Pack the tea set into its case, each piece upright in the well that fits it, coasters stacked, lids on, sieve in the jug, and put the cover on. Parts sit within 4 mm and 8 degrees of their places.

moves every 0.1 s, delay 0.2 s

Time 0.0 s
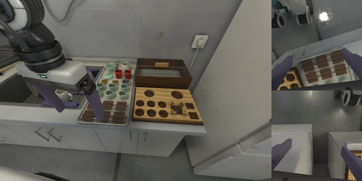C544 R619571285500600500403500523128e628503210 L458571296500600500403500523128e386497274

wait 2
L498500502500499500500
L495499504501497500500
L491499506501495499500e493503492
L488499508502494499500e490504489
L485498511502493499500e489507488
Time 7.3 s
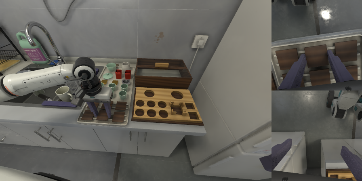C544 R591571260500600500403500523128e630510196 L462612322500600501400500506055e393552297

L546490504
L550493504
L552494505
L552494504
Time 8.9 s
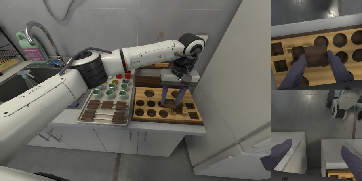C544 R591571260500600500403500523128e630510196 L546598330499600500400499506055e478539307

L509512502
L501509502501500499500
hold
hold
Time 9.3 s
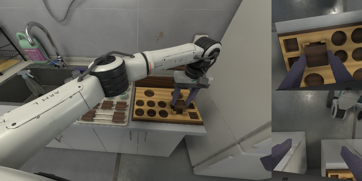C544 R591571260500600500403500523128e630510196 L555602331500600501400500506055e485540303

hold
L500504500
L500508500
L500511500
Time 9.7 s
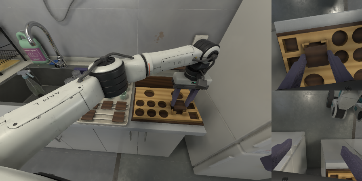C544 R591571260500600500403500523128e630510196 L554603331500600501400500506055e484540303

L500512500
L500513500
L500513500
L500511500
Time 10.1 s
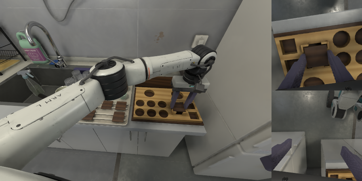C544 R591571260500600500403500523128e630510196 L554608331500600501400500506055e485543303

L499509500
L500505500
hold
hold
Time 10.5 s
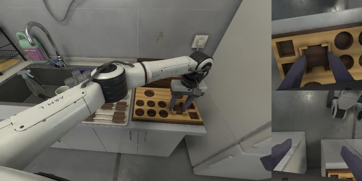C544 R591571260500600500403500523128e630510196 L554612331500600501400500506055e484545303

L500501500500500500511
hold
hold
hold
hold
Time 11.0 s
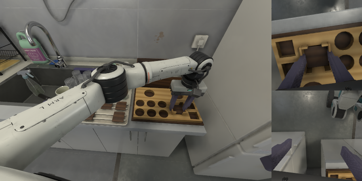C544 R591571260500600500403500523128e630510196 L555612331500600501400500506065e484545303

hold
L500497501
L500491501
L500481500
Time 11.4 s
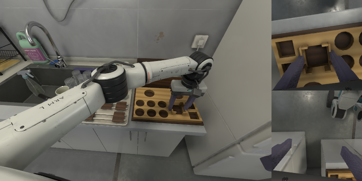C544 R591571260500600500403500523128e630510196 L554612331500600501400500506066e485545302

L499473499
L490472501
L475478502
L461488504500500500497
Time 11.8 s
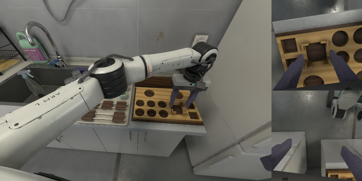C544 R591571260500600500403500523128e630510196 L553602331500600501400500506066e482540304

L452499505499500500497
L447506505e446512518
L445508505
L445508504
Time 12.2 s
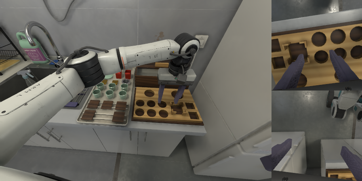C544 R591571260500600500403500523128e630510196 L533600333501600502400501506063e461542313

L445508504
L445508505
L445508505
L445508505
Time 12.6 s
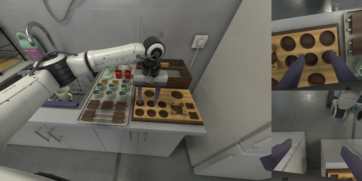C544 R591571260500600500403500523128e630511196 L510603335501600502400501506063e437545315

L445508505
L446508505
L446507505499500501500
L448507505
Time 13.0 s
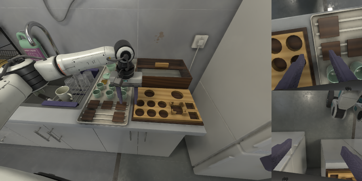C544 R591571260500600500403500523128e630510196 L486606337501600501400501506063e415547310

L452506505
L461505504
L474504502
L486502501
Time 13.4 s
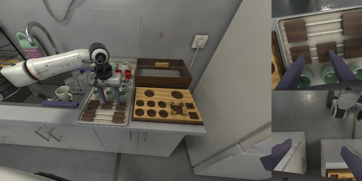C544 R591571260500600500403500523128e630510196 L465609339500600500400500506063e399547302

L495500501
hold
hold
hold
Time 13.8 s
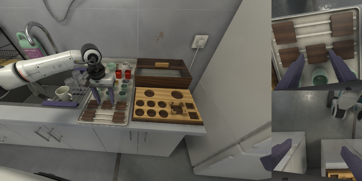C544 R591571260500600500403500523128e630510196 L461609339500600500400500506063e397547301

L500505501
L500511501
L500513501499501500500
L500512500499501500460
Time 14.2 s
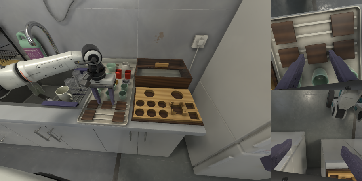C544 R591571260500600500403500523128e630510196 L461611339500600500400500506063e397548301

L500508500500500500460
L500504500501500500460
hold
hold
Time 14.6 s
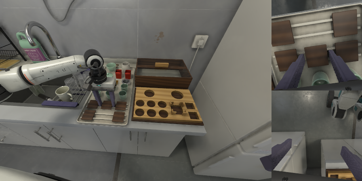C544 R591571260500600500403500523128e630510196 L462615340500600500400500507063e397549301

L500500500499500500490
L500500500499500500490
L500500500500500500490
hold
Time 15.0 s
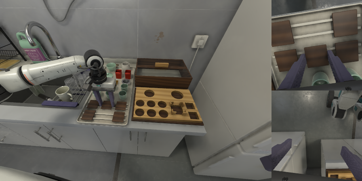C544 R591571260500600500403500523128e630510196 L461615340500600499400500507055e397549301

hold
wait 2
L500494500
L503488500
L513482499
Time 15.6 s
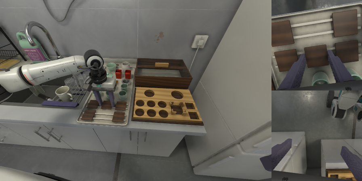C544 R591571260500600500403500523128e630510196 L461615339500600500400500507055e397549301

L526480497
L538484496
L546489496
L550493495
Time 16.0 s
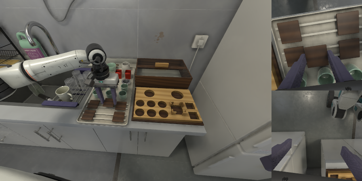C544 R591571260500600500403500523128e630510196 L469607339500600500400500507055e405547306

L551494495
L551494495
L551494495
L551494495
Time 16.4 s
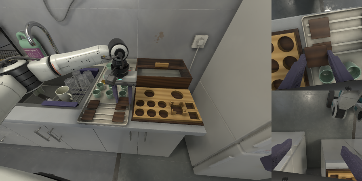C544 R591571260500600500403500523128e630510196 L491604337499600499400499507055e424546313

L551494495
L550494495
L550494495
L551494495
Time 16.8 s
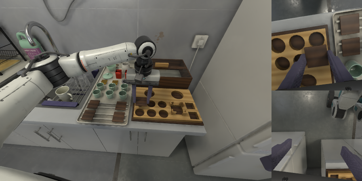C544 R591571260500600500403500523128e630510196 L513601335499600499400499507055e445544315

L551494495
L551494495
L550496495
L546501496
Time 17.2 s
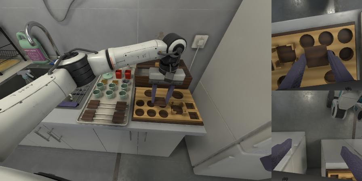C544 R591571260500600500403500523128e630510196 L535599332499600499400499507055e467540311

L539506497
L523510498
L508512500
hold
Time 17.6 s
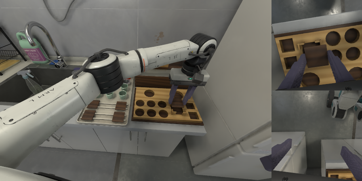C544 R591571260500600500403500523128e630510196 L554600330499600499400499507055e485539302

L500503501
hold
hold
L500504500
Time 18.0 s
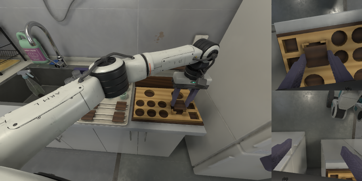C544 R591571260500600500403500523128e630510196 L554603331500600500400500507055e485540302

L500509500
L500512501
L500512501
L500513500
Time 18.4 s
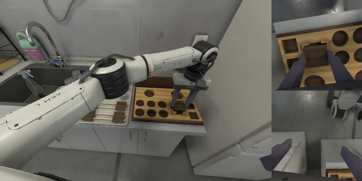C544 R591571260500600500403500523128e630510196 L555605331500600500400500507055e485542302

L500513500
L500512500
L500510500
L500505500
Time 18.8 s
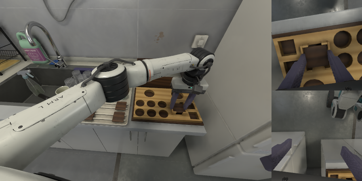C544 R591571260500600500403500523128e630510196 L555611331500600500400500507055e485544302

L500502500
hold
hold
L500502500500500500511
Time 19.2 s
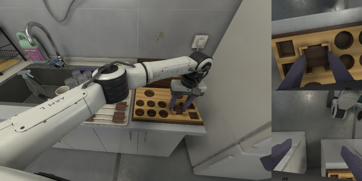C544 R591571260500600500403500523128e630510196 L555612331500600500400500507055e485545302

hold
hold
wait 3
L500499500
L500493500
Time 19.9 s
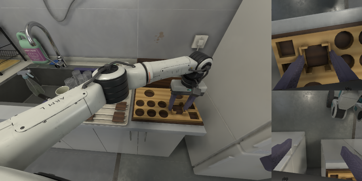C544 R591571260500600500403500523128e630510196 L555612331500600500400500507066e485545302

L500484500
L499475500
L491474501
L479478503
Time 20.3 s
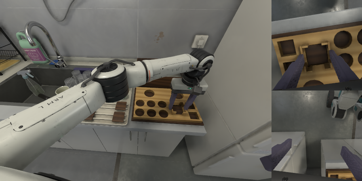C544 R591571260500600500403500523128e630510196 L554608331500600500400500507066e485542303

L465488504499500500503
L456498504
L451506505
L450508506
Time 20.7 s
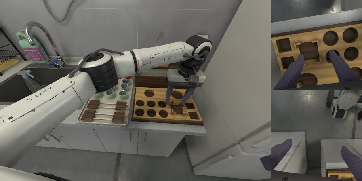C544 R591571260500600500403500523128e630510196 L543600332500600500400500507066e469541311

L450509505e449512509
L449509505e450512505
L449508506
L450508506500500501500
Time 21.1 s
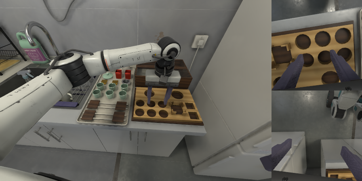C544 R591571260500600500403500523128e630511196 L522603334501600500400501507069e446545315

L450508505
L450508505
L452507505
L457507505
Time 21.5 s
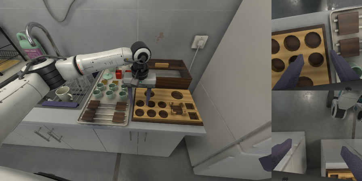C544 R591572260500600500403500523128e630511196 L500607337500600501400500507069e425548313

L466505504
L477504502
L488502501
L496501501500500500500
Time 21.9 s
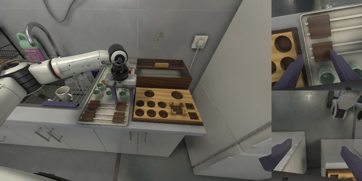C544 R591572260500600500403500523128e630511196 L483610338500600500400500507069e413549309

hold
L500500500
hold
L500503499
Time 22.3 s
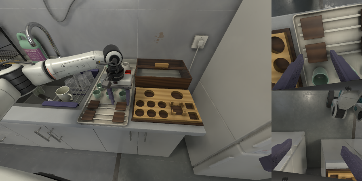C544 R591572260500600500403500523128e630511196 L481610339501600500400500507069e411549309

L500507499
L500511499
L500512500
L500509500500500501460
L500505500500500501460
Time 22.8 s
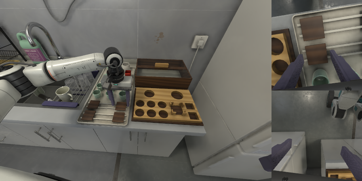C544 R591572260500600500403500523128e630511196 L481614338500600500400500507069e411550309

L500502500500500500460
hold
L500501500500500500460
L500501500500500500490
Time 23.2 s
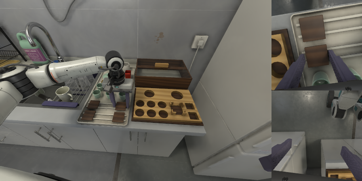C544 R591572260500600500403500523128e630511196 L481615338500600500400500507055e412551309

L500501500500500500490
L500501500500500500490
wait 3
L501495500
L504488499
L515481498
L528479497
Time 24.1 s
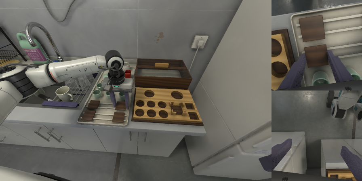C544 R591572260500600500403500523128e630511196 L481613338500600500400500507055e412550309

L540483496
L548489495
L551491494
L552492494
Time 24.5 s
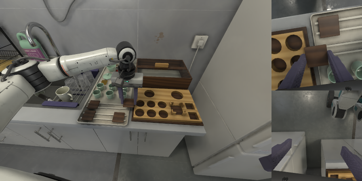C544 R591572260500600500403500523128e630511196 L497606337499600500400499507055e427547314

L552492495
L553492495
L553492494
L552492494
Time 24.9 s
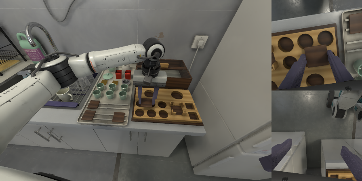C544 R591572260500600500403500523128e630510196 L520602334499600499400499507055e449544315

L552492495
L552493495
L548498495
L541504496
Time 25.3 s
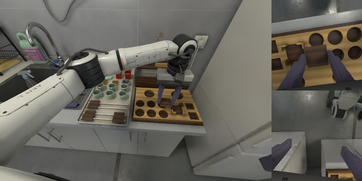C544 R591572260500600500403500523128e630510196 L543599332499600499400499507055e473540309

L525510498
L510512500
L501509502
hold
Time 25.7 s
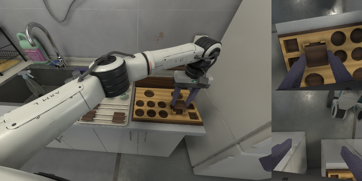C544 R591572260500600500403500523128e630511196 L555602330499600500400499507055e486540302

hold
hold
L500504500
L500508501
L500511501
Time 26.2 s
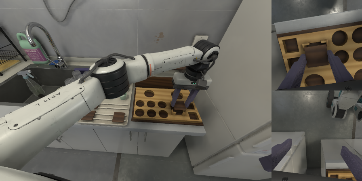C544 R591572260500600500403500523128e630511196 L555603331500600500400500507055e485541302

L499512500
L499513500
L500513500
L501512500
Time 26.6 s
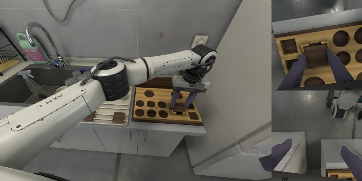C544 R591572260500600500403500523128e630511196 L554608331499600500400499507055e485543302

L500509500
L500505500
hold
hold
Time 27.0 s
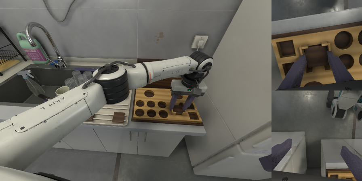C544 R591572260500600500403500523128e630511196 L554613331499600500400499507055e485545302

L500500500500500500511
hold
hold
hold
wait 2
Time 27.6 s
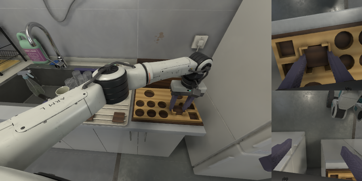C544 R591572260500600500403500523128e630511196 L555613331500600500400500507064e485545302

L500499500
L500495500
L500488500
L499479500
L496473500
